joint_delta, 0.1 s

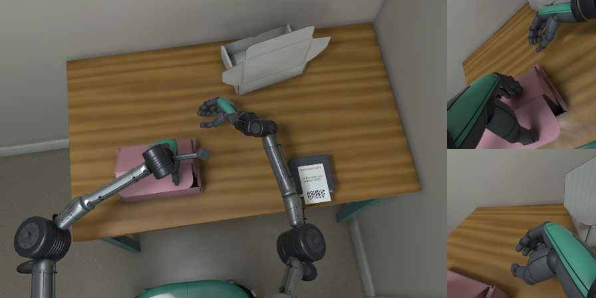R joints 59 31 -43 58 93 -47 11, 685 -137 887, -5 77 -64, 100 5 -2, 22, tips 15 28 125, 21 65 125, 4 65 125, -13 66 122, -28 68 110. L joints 84 12 -69 87 55 -100 69, 515 -49 974, -27 -3 -96, -96 -5 27, 78, tips 16 0 125, 21 -94 125, 4 -94 125, -12 -94 122, -27 -95 107. Torso joints 239. Base. Camera 179 -152 2111, 31 -3 -95, -10 -99 0

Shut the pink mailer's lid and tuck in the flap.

R494494494510489513513494t500505500i500495500m500495500r500495500l500494500 L500501500501500500500499t499500500i500500500m500500500r500500500l500500501 B500500500
